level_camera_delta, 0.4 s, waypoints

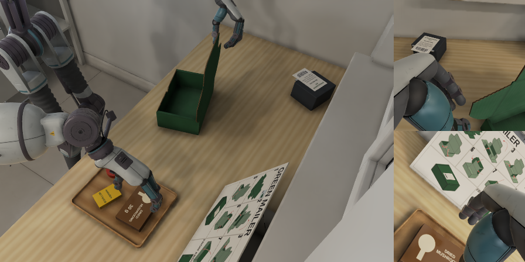R -149 828 439, 0 99 -14, 89 -6 -46, 110, tips 21 -7 153, 30 123 155, 6 123 155. L 114 743 1040, -30 83 -47, -93 -15 34, 24, tips 22 -36 153, 29 -80 155, 6 -81 154. Base. Camera 928, 2 78 63, 100 -2 0

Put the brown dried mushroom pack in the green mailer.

R502562498500500501494t500504501i500497501m500496500 L501500500500500500501t500501501i500500500m500500500 B500500500
